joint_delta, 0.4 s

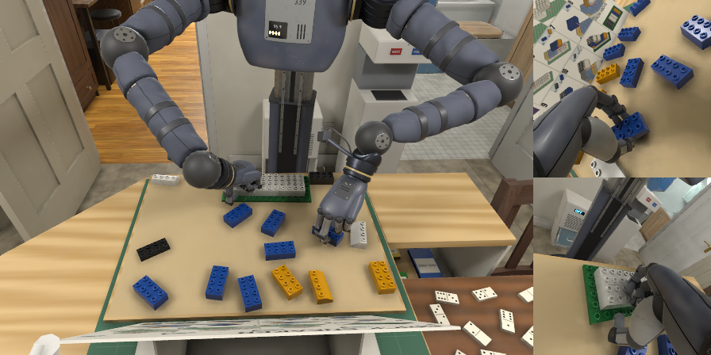R joints 80 17 -114 71 -44 79 62, 420 -53 26, -16 7 -99, -91 38 17, 18, tips 17 24 106, 18 69 100, 6 44 74, -10 41 66, -21 39 59. L joints 57 53 -83 112 39 -50 44, 503 166 34, 1 0 -100, -89 45 -1, 25, tips 14 -26 124, 23 -66 125, 5 -66 125, -10 -42 56, -22 -41 51. Torso joints 787. Base. Camera 1032 123 618, -75 -14 -65, -20 98 2

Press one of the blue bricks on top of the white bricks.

R518512500530491492517501t500500500i498501511m500500500r500500500l500500500 L503499500499504498498485t505462484i498520493m500517493r500501500l500500500 T498 B500500500
